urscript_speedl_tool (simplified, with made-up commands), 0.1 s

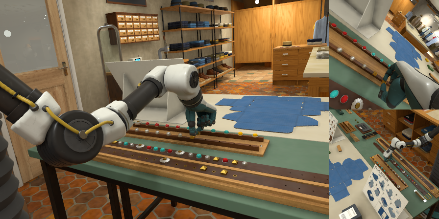R 77 297 736, -1 100 0, 52 1 85, 2, tips 18 34 106, 19 58 108, 7 44 65, -9 41 58, -21 40 53. Base. Camera 343, -3 27 96, 100 10 0

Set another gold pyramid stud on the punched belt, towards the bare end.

speedl(in_tool([0.105, -0.194, 0.000, 0.03, 0.05, 0.05]), a=5)
rq_move(255)
set_thumb([0.000, 0.000, 0.000])
set_index([0.000, 0.000, 0.000])
set_middle([0.000, 0.000, 0.000])
set_ring([-0.004, 0.008, -0.009])
set_little([-0.002, 0.007, -0.010])
set_base([0.000, 0.000, 0.00])
